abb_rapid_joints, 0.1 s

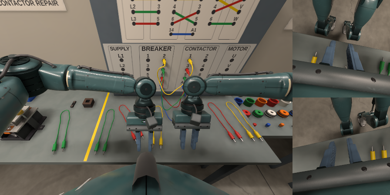R joints 90 42 -104 114 113 -87 -110, 294 -145 89, -50 0 -86, 0 100 0, 26. L joints 90 16 -102 103 117 -81 -99, 287 6 89, -49 0 -87, 1 100 0, 26. Torso joints 363. Base. Head 0 44. Camera 111 0 495, 72 0 -69, 0 -100 0
T_ROB_R: MoveAbsJ [90.3,41.6,-103.6,114.3,113.5,-87.5,-110.4], vmax, fine, tool0;
T_ROB_R: g_MoveTo 26.1;
T_ROB_L: MoveAbsJ [89.7,16.3,-102.2,102.7,116.7,-81.4,-99.0], vmax, fine, tool0;
T_ROB_L: g_MoveTo 26.4;
Set_torso [363.2];
Set_base [0.0,0.0,0.0];
Set_head [0.0,44.0];

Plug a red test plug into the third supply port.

T_ROB_R: MoveAbsJ [90.3,41.8,-103.6,114.3,113.4,-87.4,-110.4], vmax, fine, tool0;
T_ROB_L: MoveAbsJ [89.7,16.2,-102.2,102.6,116.8,-81.4,-98.9], vmax, fine, tool0;
Set_base [-2.2,22.3,0.0];
